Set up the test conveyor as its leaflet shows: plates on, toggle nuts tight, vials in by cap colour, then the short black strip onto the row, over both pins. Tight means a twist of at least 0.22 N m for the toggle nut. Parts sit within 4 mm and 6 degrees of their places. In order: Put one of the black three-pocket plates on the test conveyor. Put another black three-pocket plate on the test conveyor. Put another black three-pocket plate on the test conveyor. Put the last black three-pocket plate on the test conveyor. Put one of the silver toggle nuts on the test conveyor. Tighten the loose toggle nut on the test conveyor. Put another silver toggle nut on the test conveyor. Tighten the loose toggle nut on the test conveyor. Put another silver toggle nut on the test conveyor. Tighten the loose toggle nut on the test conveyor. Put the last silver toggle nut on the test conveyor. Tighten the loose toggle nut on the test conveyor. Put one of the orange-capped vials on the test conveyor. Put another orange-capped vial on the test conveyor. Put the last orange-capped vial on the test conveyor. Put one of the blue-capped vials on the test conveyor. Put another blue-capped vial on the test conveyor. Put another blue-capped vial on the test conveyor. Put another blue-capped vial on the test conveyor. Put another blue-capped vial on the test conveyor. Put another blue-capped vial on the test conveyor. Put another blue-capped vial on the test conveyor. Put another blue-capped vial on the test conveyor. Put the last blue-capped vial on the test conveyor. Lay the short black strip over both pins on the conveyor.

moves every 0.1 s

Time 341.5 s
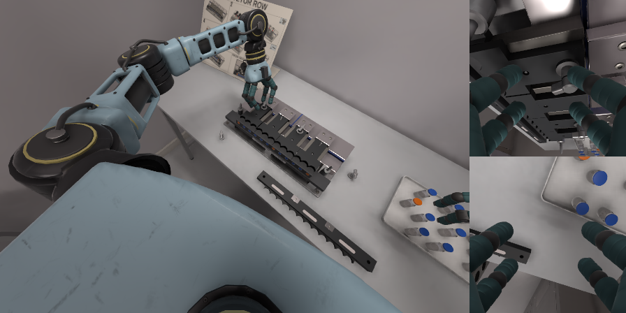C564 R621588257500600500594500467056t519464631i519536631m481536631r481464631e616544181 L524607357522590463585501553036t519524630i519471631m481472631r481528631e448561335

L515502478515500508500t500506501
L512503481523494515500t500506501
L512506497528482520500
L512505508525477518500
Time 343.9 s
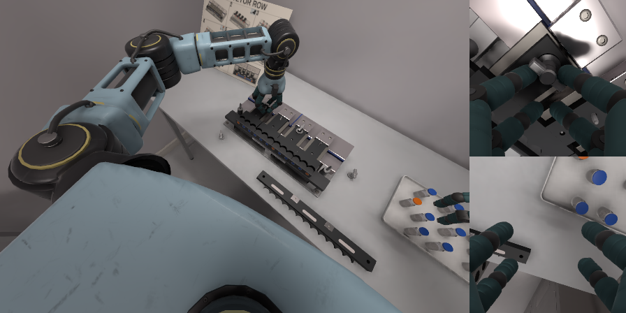C564 R621588257500600500594500467056t519464631i519536631m481536631r481464631e616544181 L527610355500600500600500500017t519517631i519483631m481489631r481509631e454556336

L487499502500575500500m500505500r500495500
L488500505500574500500m500505500r500496500
L490500507499574500500t500499500i500502500m500503500r500499500
L492500509499574501500t500493497i500511496m500509495r500490495
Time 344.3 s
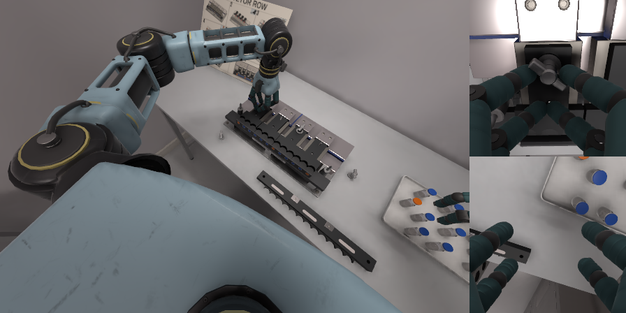C564 R621588257500600500594500466056t519464631i519536631m481536631r481464631e616544181 L524610357500600500563500422018t519517631i519483631m481493632r481506632e450555336

L494500510500572501500t500486494i500521491m500518489r500481489
L496500508500560500500t500482492i500526487m500523485r500476484
L498499506500545500500r500477485
L498499504500535500500t499490496i500516493m500515492r500484491
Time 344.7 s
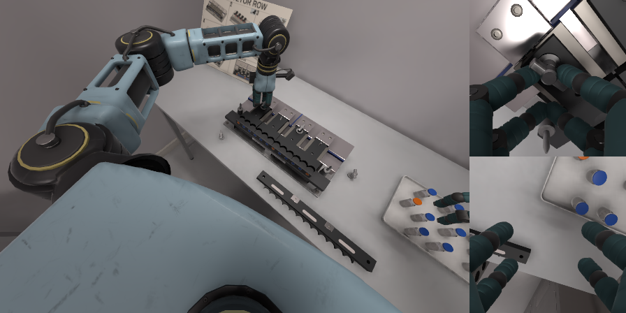C564 R621588257500600500594500467056t519464631i519536631m481536631r481464631e616544181 L523610360500600500500500400012t520514630i519486630m481494630r481504630e450554336

L499499504500531500500t499489496i500519492m500517491r500482490
L500499504500530500500t499487495i500522490m500520489r500480488
L500499504500528500500t499485494i500525488m500522487r500477486
L500499503500523500500
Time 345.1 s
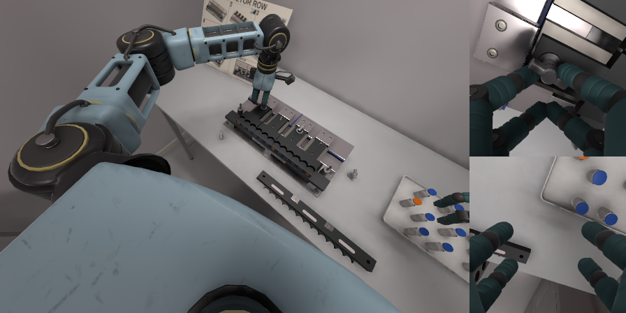C564 R621588257500600500594500467056t519464631i519536631m481536631r481464631e616544181 L523610361500600500466500406013t521515630i519486631m481494630r481504630e451554336

L500499502500517500500
L499500498500493500500i501524488
hold
hold
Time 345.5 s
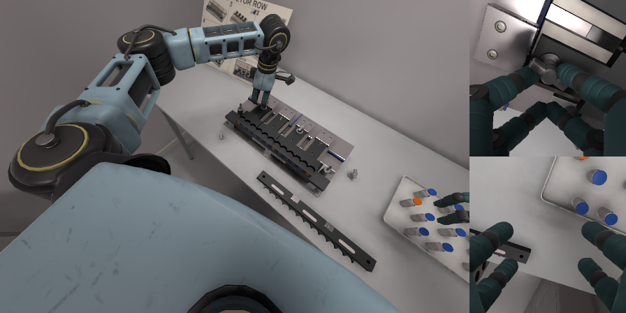C564 R621588257500600500594500467056t519464631i519536631m481536631r481464631e616544181 L523610361500600500469500405011t520514630i519487631m481494630r481504630e451554336

Li501523488
Lt498485494i501523488
Lt499492497i501512495m500512494r500488494
Lt501500500i500500501m500501500r500501500
Lt500502500i500498500m500498500r500502500
Lt500504500i500496500m500496500r500504500
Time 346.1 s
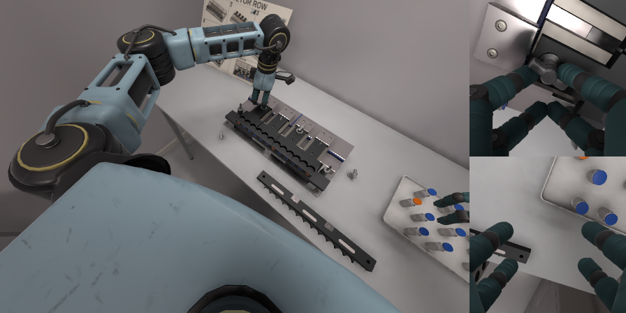C564 R621588257500600500594500467056t519464631i519536631m481536631r481464631e616544181 L523610361500600500470500405015t520516630i519484631m481493631r481507631e451554336

L499500500
hold
Lt500501500
Lm500499500
L498491499i500501500
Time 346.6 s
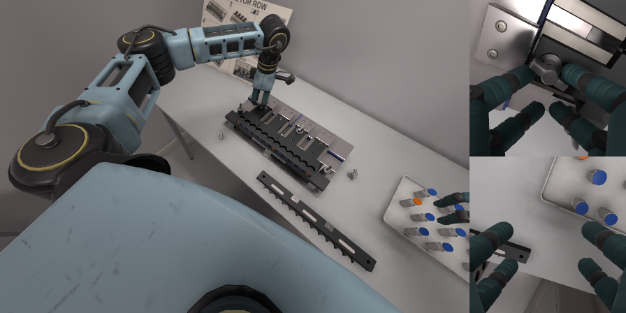C564 R621588257500600500594500467056t519464631i519536631m481536631r481464631e616544181 L523610361500600500469500405021t520519630i519481631m481489630r481509631e451554336

L498476499t499498500m500494500r500508500
L489466493500498500500t499510501i500490500m500483501r500519501
L471465483500493500500t499512501i500487500m500481501r500520501
L452475472500488500500t499511500i500488500r500515500
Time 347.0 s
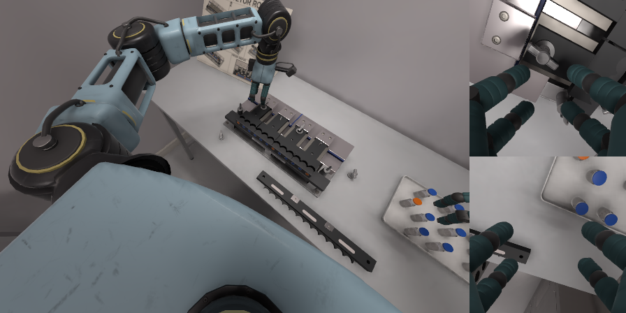C564 R621588257500600500594500467056t519464631i519536631m481536631r481464631e616544181 L520601359500600501472500404035t519526631i519475631m481476631r481524632e446551336

L437488464500484500500m500492500
L431504461499482500500
L431519460498482500500
L440535464498484500500
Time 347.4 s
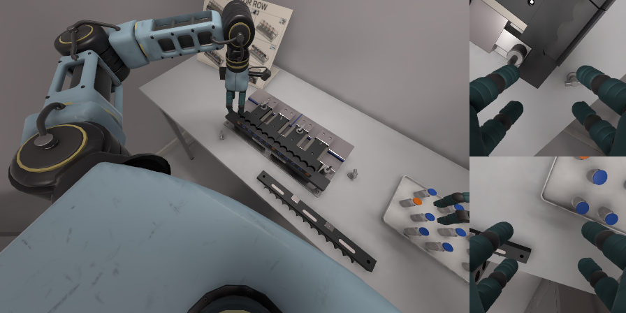C564 R621588257500600500594500466056t519464631i519536631m481536631r481464631e616544181 L498600347501600502491502400046t519531631i519469631m481469631r481531631e423551330

L452550471498488501500
L467554479499492501500
L481548488499495501500
L491533494
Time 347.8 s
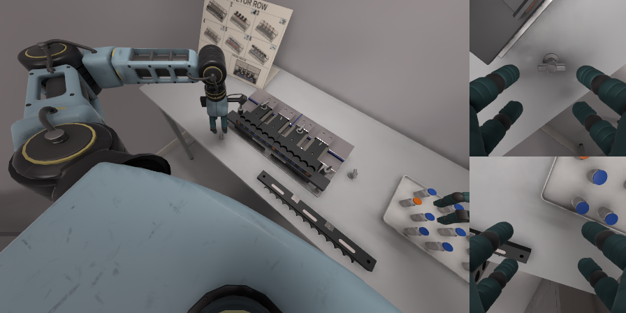C564 R621588257500600500594500466056t519464631i519536631m481536631r481464631e616544181 L485617339500600501503501400047t519531631i519469631m481469631r481531631e411554323

L496517497
L498506498
L499501499
hold
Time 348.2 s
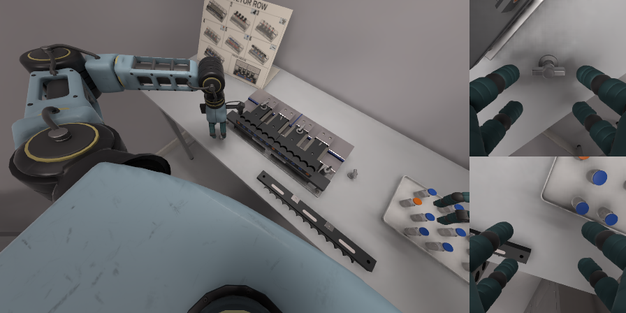C564 R621588257500600500594500467056t519464631i519536631m481536631r481464631e616544181 L485621338500600500504500400047t519531631i519469631m481469631r481531631e410555322

hold
L495507499
L491513499
L490517498
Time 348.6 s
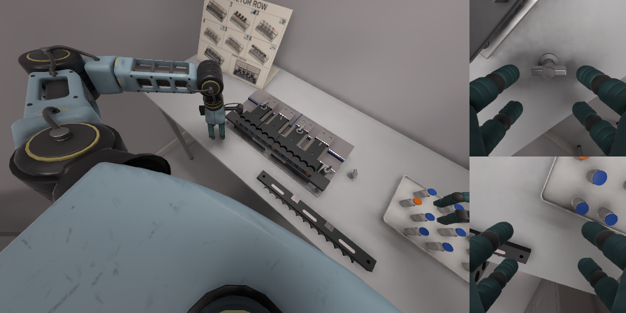C564 R621588257500600500594500467056t519464631i519536631m481536631r481464631e616544181 L483624338500600500504500400047t519531631i519469631m481469631r481531631e410555322

L492516499
L495515499
L498513499
L499508499
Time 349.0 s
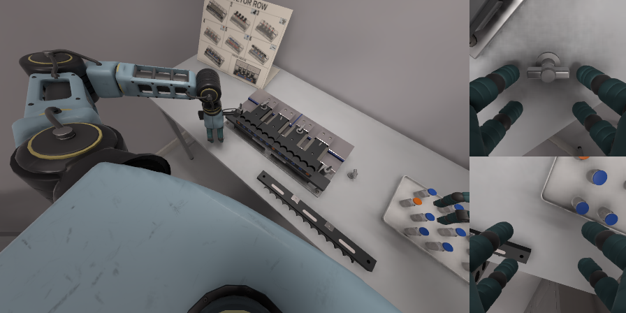C564 R621588257500600500594500466056t519464631i519536631m481536631r481464631e616544181 L481630338500600500504500400047t519531631i519469631m481469631r481531631e409556321

hold
hold
hold
Lt500489500i500511500m500511500r500489500
Lt500497500i500505499m500506499r500495499
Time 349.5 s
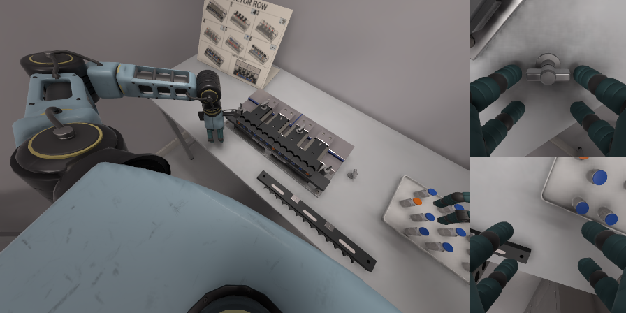C564 R621588257500600500594500467056t519464631i519536631m481536631r481464631e616544181 L482630338500600500504500400037t519526631i519473631m481473631r481527631e409557321

Lt500497500i500504500m500504500r500496500
Lt500495500i500505500m500505500r500495500
Lt500495500
Lt500501500i500500499
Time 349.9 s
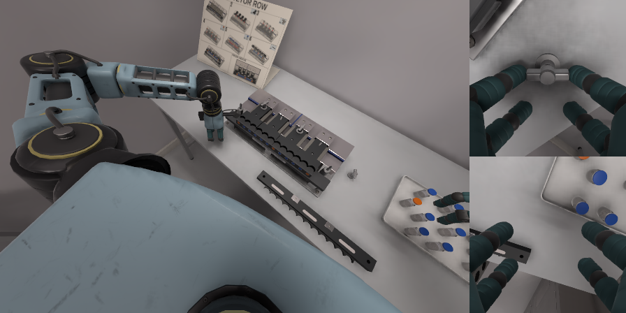C564 R621588257500600500594500467056t519464631i519536631m481536631r481464631e616544181 L482630338500600500504500400033t519524631i519475632m481479631r481522631e409557321

Lt500496499i500508498m500506498r500494498
Lt500490497i500516495m500513495r500488496
Lt500486495i500521493m500517493r500484493
Lt500487496m500513495r500487495
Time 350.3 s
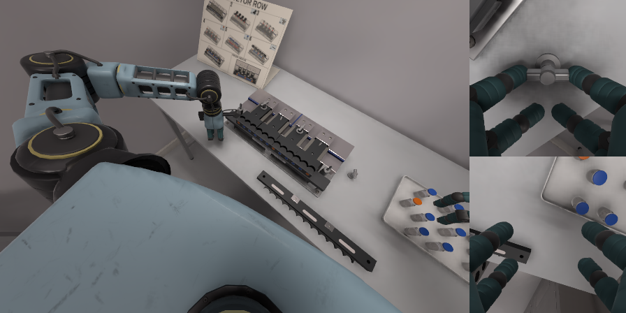C564 R621588257500600500594500467056t519464631i519536631m481536631r481464631e616544181 L482630338500600500504500400030t519523630i519476631m481492626r481509626e409557321

Lt500486496i500522493m500508497r500491497
Lr500496499
hold
hold
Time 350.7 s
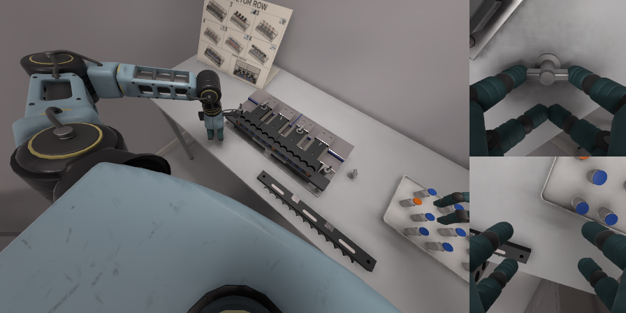C564 R621588257500600500594500467056t519464631i519536631m481536631r481464631e616544181 L482630338500600500504500400030t519523630i519476631m481494626r481507626e409557321

L502485500500496500500
L506468500500490500500
L517448502500475500500t500488497i500521493m500503499r500498499e509489509
L527439502500460500500e520488516
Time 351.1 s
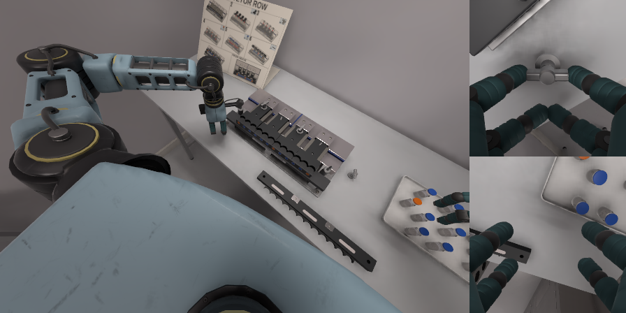C564 R621588257500600500594500466056t519464631i519536631m481536631r481464631e616544181 L485618339500600500522500402030t519523631i519476631m481494626r481507626e410555322

L537446503500447500500e532491522
L542461504500439500500i500520493m500502499e541495524
L545475505499434500500m500501500r500499500
L545484505500433500500t500488497i500519494
